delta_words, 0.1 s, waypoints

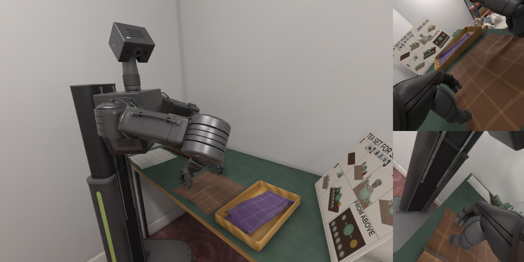R -71 445 708, -1 100 2, -66 -2 75, 24, tips 13 23 104, 19 60 105, 5 59 104, -8 34 55, -18 33 49. L 66 447 831, 1 100 -1, -65 2 76, 48, tips 12 -9 104, 20 -70 105, 5 -70 105, -8 -33 55, -18 -33 50. Base. Camera 483, -2 27 96, 100 6 0

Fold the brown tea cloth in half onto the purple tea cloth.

R right 20 near 25 tipaway 0 open 2t499494501i500502500m500503501r500500500l500500501 L right 22 near 16 tipaway 0 open 1t500500500i500500500m500500500r500500500l500500501 B501500499
